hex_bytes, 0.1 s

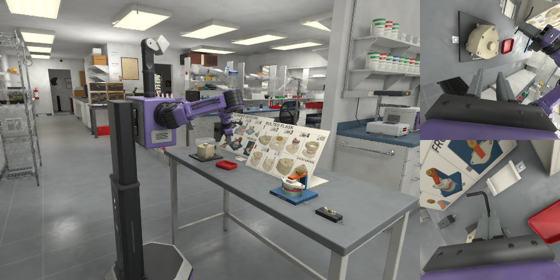R 124 351 1520, 16 90 40, 21 36 -91, 5. L -121 273 1644, 39 71 -59, 38 -71 -59, 30. Base. Camera 471, 0 22 98, 100 -1 0

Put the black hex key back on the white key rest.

8697FC86B73B7EF9F6FFF800800800800800800AD9800800800
